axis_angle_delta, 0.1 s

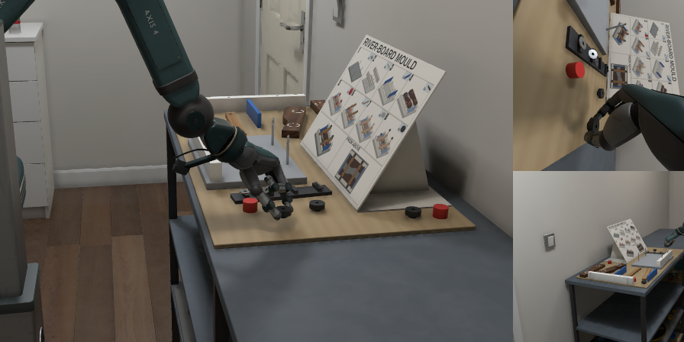R 90 -538 916, -43 -40 -81, 68 -73 0, 13, tips 15 27 124, 15 65 126, 7 44 63. Base. Camera -1050 -241 1405, 92 -20 -34, -21 -98 2

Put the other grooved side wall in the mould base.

position: 0.0 0.0 -0.4; gripper: 0.0; thumb: 0.1 0.9 -0.2; index: 0.1 -0.9 -0.2; middle: 0.0 0.0 0.0
base: 0.0 0.0 0.0
